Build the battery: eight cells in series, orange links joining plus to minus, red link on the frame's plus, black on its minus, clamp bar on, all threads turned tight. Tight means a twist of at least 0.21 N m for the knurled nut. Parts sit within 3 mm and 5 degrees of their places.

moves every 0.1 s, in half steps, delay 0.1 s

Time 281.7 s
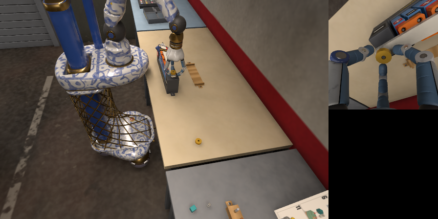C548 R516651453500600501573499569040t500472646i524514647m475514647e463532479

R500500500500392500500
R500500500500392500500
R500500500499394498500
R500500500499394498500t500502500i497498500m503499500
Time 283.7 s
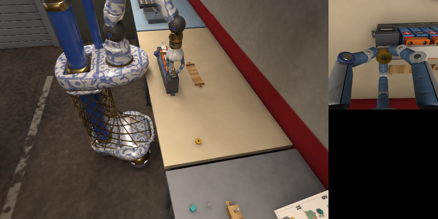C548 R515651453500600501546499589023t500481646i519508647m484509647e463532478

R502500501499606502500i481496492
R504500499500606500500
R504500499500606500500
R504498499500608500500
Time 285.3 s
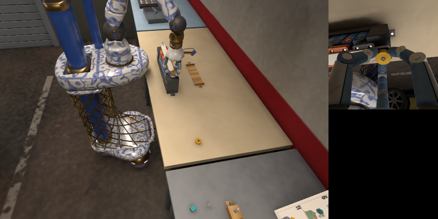C548 R516651454499600501444501417023t500481647i516509647m481508647e467533486

R499500498498608499500t500509496i488497495m513495494
R499500498500606500500t500503499i496499499m505498499
R499500498499598502500t500499500i501500500m499500500
R499500498499560502500t500498500i501501500m499500500
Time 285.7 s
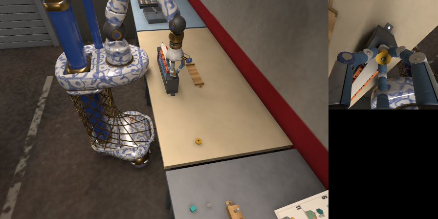C548 R516651453500600501401500484024t500480647i516510647m481509647e468533489

R500502500500514500500t500498500i501502500m499500500
R500502500500458500500t500497500i502502500m498500500
R500502500500414500500t500495500i505503500m495502500
R500502500501396498500t500494500i506504499m495506499
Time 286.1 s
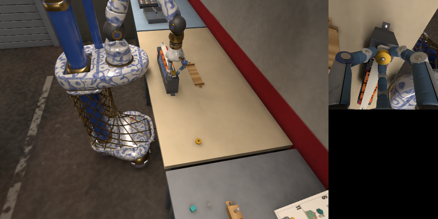C548 R516651453500600501400500497028t500478647i518511647m479509647e469533489

R500500500501392498500t500496500i505503499m495507499
R500500500500394500500m497506500
R500500500498394499500m500502500
R500498500501394498500m502499500
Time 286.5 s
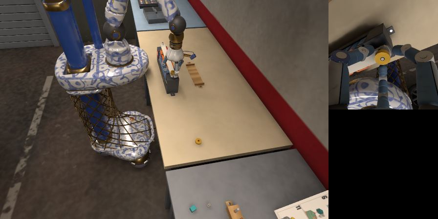C548 R516652453499600501433500426041t500472647i524514646m474515646e468533486

R500498500501394498500
R501500498500394500500
R500500500500394500500
R500500500500394500500
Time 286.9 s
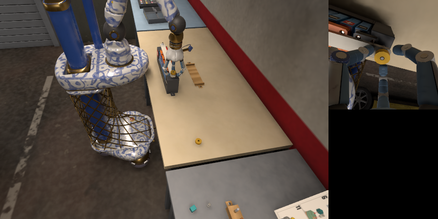C548 R516651453500600501508501400040t500472647i524514646m476514646e466532483

R500500500500394500500
R500500500500396500500
R500498500500394500500
R500498500500394500500
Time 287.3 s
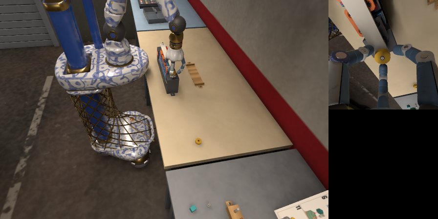C548 R516652453500600500578500437040t500472647i524514646m476514646e465532481

R500500500500394500500
R500500500500394500500
R500500500500394500500
R500500500500392500500
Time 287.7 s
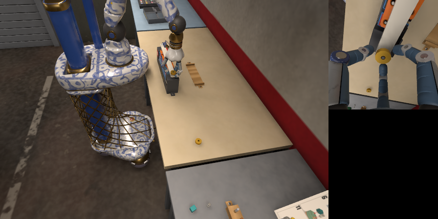C548 R516651453500600500599500513040t500472647i524514646m476514646e464532480

R502500501500394500500
R502498501500396500500
R500498500500394500500
R500500500500394500500
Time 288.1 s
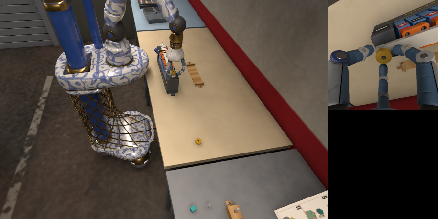C548 R516651453500600500558500582040t500472647i524514646m476514646e464532478

R500500500501394498500
R500500500501394498500
R498500499500394500500t500503500i498499500m502499500
R500500500500394500500t500505500i496498500m504498500
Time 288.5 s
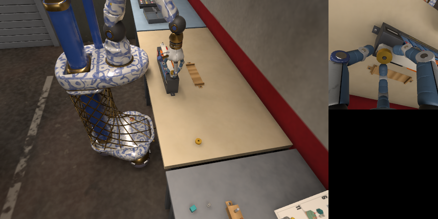C548 R516651453500600501480499598040t500472647i524514646m476514646e463532477

R500500500500400500500t500505500
R500498500500438500500t500505500i496498500m504498500
Rt500505500i496498500m504498500
R500500500500498500500t500505500i496497500m504498500
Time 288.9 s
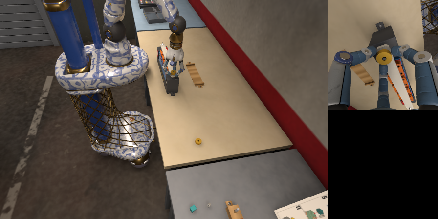C548 R516651453499600501424499565030t500478647i521512646m480512646e463532475

Rt500505500i496497500m504498500
R500500500500508500500t500503498i497498498m504498498
R500500500500544500500t500510495i488493494m512493494
R500502500500582500500t500516491i480489488m520488488
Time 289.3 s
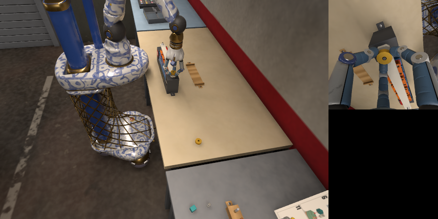C548 R516651453499600501425499566025t500481647i519511647m482511647e463532475

R500500500500598500500t500519490i476487486m522486486
R500498500500602500500i476488486
R500498500500604500500
R500498500500602500500
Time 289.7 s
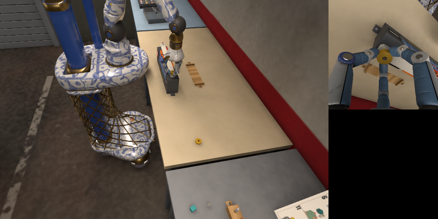C548 R516652453500600501484499599022t500482646i518510646m484510646e463532476

R499498502500604500500
R501498502500604500500
R502498501502604501500
R502498501502602501500
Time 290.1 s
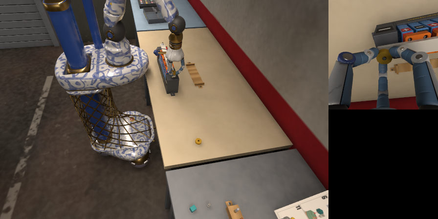C548 R515652453500600500559500581022t500482646i518510646m484509645e463532478

R504498501499602502500
R504498501499602502500
R504498501500602500500m521490488
R504498499500602500500
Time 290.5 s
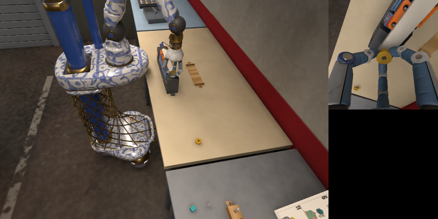C548 R515652453499600501599501515022t500482646i518510646m484508645e464532479

R504498499500604500500
R504498499500604500500
R505498497498604499500
R505498497498600499500
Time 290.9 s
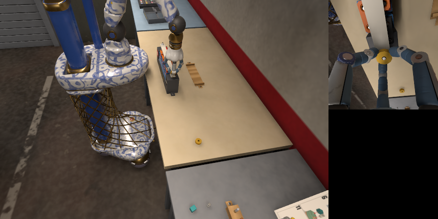C548 R515652454499600501581501441022t500482646i518510646m484509645e465532481

R505498497500584500500
R506498495500568500500
R506498495498560499500
R504498495498558499500
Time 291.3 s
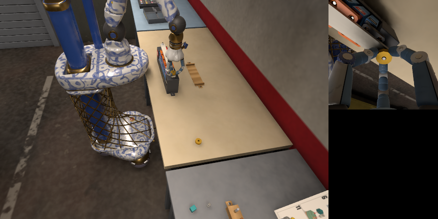C548 R515652454499600501529502404022t500481646i519508646m484510646e466532482

R503498497500560500500i476494487m520486487
R503498497501560498500i475497487m519484487
R502498494498560499500
R502498494498554499500i474498487m518482486
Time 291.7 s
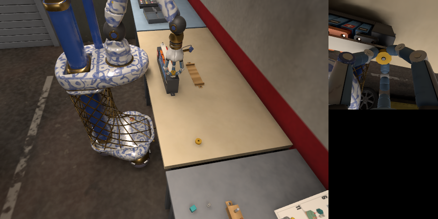C548 R515652454499600501484501401022t500482646i519504645m486513646e466532483

R501498496500534500500i474499487m517481487
Ri474501487m516479486
Ri473502487m516478486
hold
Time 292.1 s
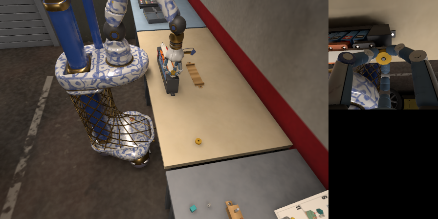C548 R516652454499600501460501409022t500482646i519504645m486514646e467532484

R499498496498506499500t501518490i473503487m515476486
R499498496498526499500t501519490i472504487
R499498496500548500500
R499498496500558500500t501518490i472505487m515475485
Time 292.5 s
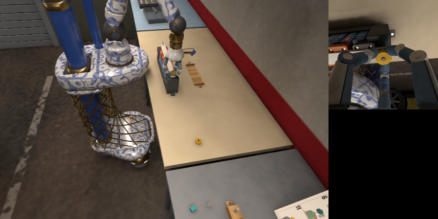C548 R516652454499600501453500412021t500482646i518504645m485513646e467532484

R499498496498558499500e504502514
R499498498498536499500t501518490i472506487m515473485
R499498498500514500500
Rt501518491i472507488m513470485
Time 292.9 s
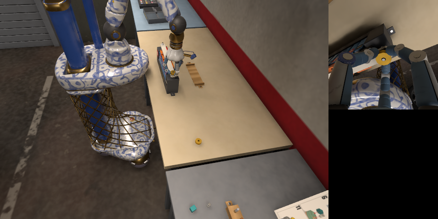C548 R516652454500600501425500434022t500482646i518504645m485515646e468533487

hold
R497498497498508499500
R497498497500528500500
R497498497500550500500
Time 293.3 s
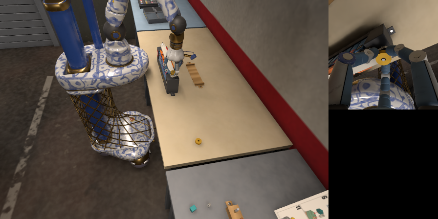C548 R516652454500600501423500436022t500482646i518504645m485515646e468533487

R497498497500562500500
R498498499500558500500
R499500504500536500500t501520490i482498491
R501500502500514500500t501521489i496490497m512470485
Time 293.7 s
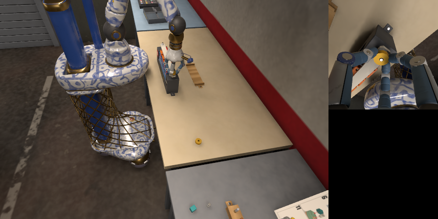C548 R515651453500600501405500470022t500480647i503517641m487515646e468533488

Rt501521489i499488498
hold
Rt501517492i497494498m510478489
R505498504t500506498i499497500m504494498
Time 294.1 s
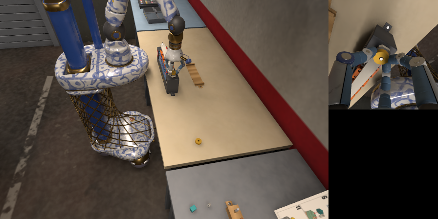C548 R515651453500600501403501475021t500479647i504516642m489514645e468533488

R505496504t500499500i500501500m499500500
Rm498500500
R504498501t500498500i501500499m497499500
Rt500498500m497499500
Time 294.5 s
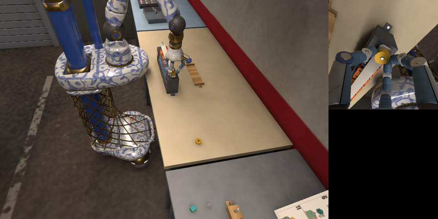C548 R515651453500600501403500476026t500478647i505519643m488518646e468533488

Rt500495500i507500501m494500500
Rt500495499i512502502m491500500
R500498500i517498503m489497500
R500488500i512496503m494497501
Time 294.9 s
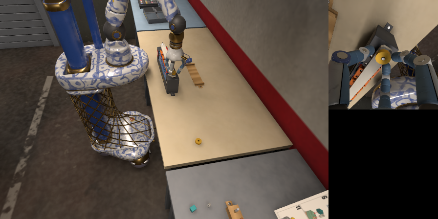C548 R516651453500600501403500476036t500473647i514520644m480518646e468533488

R501474496500496500500t500498500i508496502m496498501
R504460487498490499500
R508454473500482500500
R516464455499470502500
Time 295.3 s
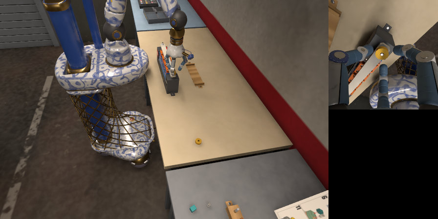C548 R516644451500600501404501470042t500471646i525515646m475515647e464532487

R523482436499456502500
R531506417500442500500
R533526405500434500500
R534538400500430500500
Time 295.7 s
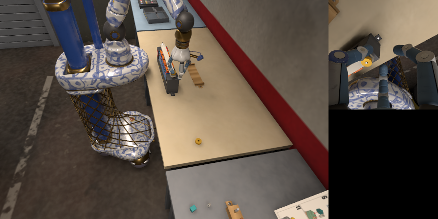C548 R522642436499600501422500438043t500470646i525515646m475515647e472534484

R535542398501430498500
R534544395501430498500
R533544397499430498500
R534544395499428498500
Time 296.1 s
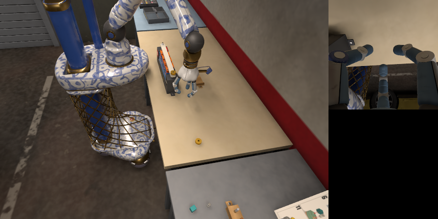C548 R529651413498600501465501407043t500470646i525515646m475515647e488544471

R534542395499428498500
R534542395499428496500
R534542395499430496500
R532540401497434497500
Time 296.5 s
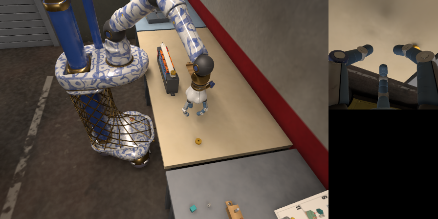C548 R536661390499600501519501402043t500470646i525515646m475515647e496559452

R529536411497442497500
R524530426497450497500
R518524441499462498500
R513516462499474498500
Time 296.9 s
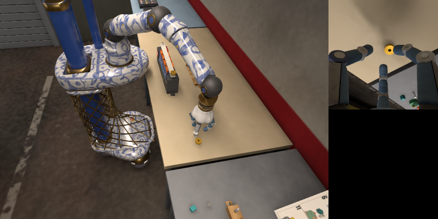C548 R542668372499600500557501418043t500470646i525515646m475515647e498576435

R509510478499484498500
R505504491
hold
R500500500498500499500
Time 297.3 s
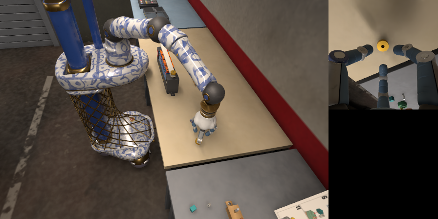C548 R543670368500600500565500424043t500470646i525515646m475515647e497584430

hold
hold
R500506500
R500516500
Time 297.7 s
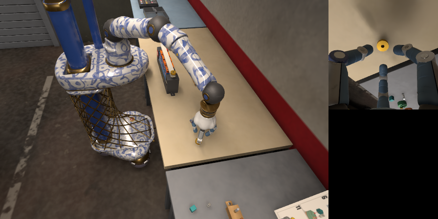C548 R543670368500600500565500424043t500470646i525515646m475515647e497583431

R500532500
R498544499
R498540499
R500534500t500502500i498498500m503498500
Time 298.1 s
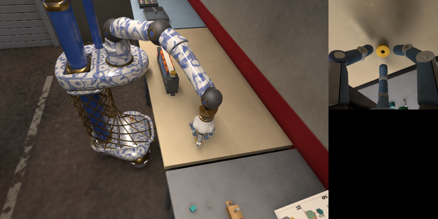C548 R543678368500600500565500424043t500470646i525515646m475515647e498586430

R500524500t500505500i496497500m504497500
R500516500m505497500
Rt500504500i496497500m505497500
R500500500t500504500i496498500m505497500
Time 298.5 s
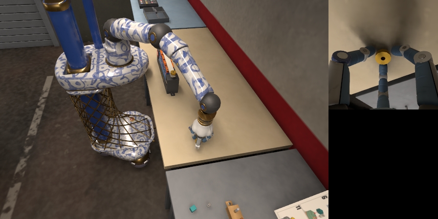C548 R543682368500600500565500424034t500475646i521513646m479512647e499590429

Rt500504500i496498500m505497500
Rt500504500i496498500m505497500
Rt500499500i496497500m501500500
Rt500502499i497498499m504498498
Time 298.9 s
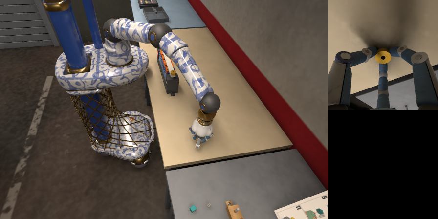C548 R543682367500600499565500424026t500478647i518511647m482510647e499590429

Rt500507497i492495496m509495495
Rt500512495i488493493m514492492
R500498500i487493493m514492493
R499486502
